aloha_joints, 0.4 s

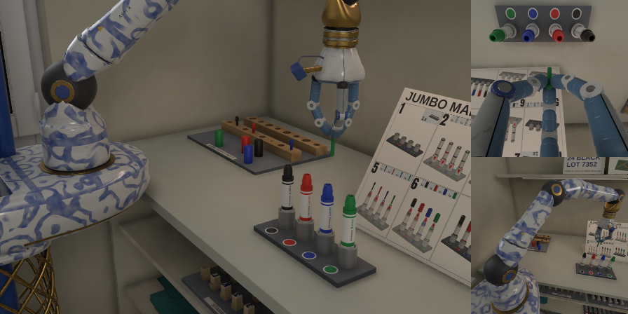R joints 33 42 -38 65 26 82 -126, 392 -443 228, 0 3 -100, 53 85 2, 4, tips 0 -12 146, 9 5 146, -8 4 146. Torso joints 490. Base. Camera -291 -1138 522, 53 78 -34, 83 -56 -1
[0.580, 0.739, -0.667, 1.133, 0.449, 1.427, -2.203, 0.03, 0.000, -0.012, 0.146, 0.009, 0.005, 0.146, -0.008, 0.004, 0.146, 0.490, 0.000, 0.000, 0.000]

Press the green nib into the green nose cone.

[0.851, 0.930, -0.616, 0.756, 0.496, 1.575, -2.278, 0.04, 0.000, 0.005, 0.137, -0.011, -0.008, 0.131, 0.012, -0.007, 0.132, 0.491, 0.000, 0.000, 0.000]
